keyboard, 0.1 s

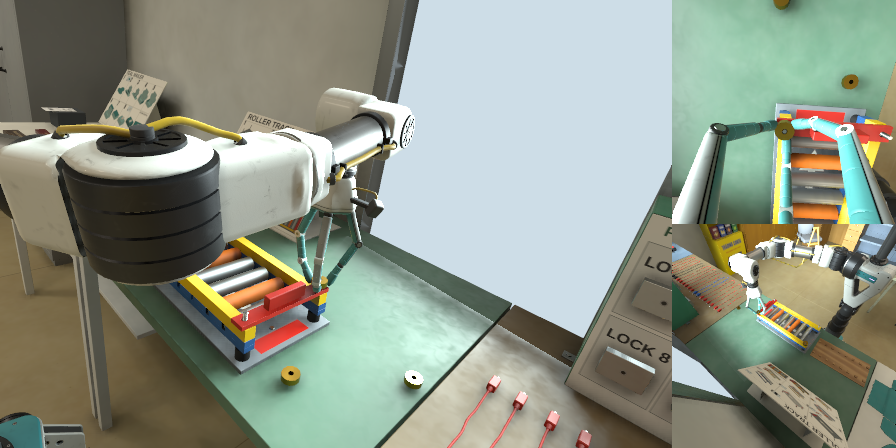R 27 362 593, 0 100 0, -93 0 -37, 22, tips 0 -17 198, 16 10 199, -12 12 199. Base. Camera 453, 6 38 92, 99 -16 0

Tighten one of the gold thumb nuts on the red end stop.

> e2 x15
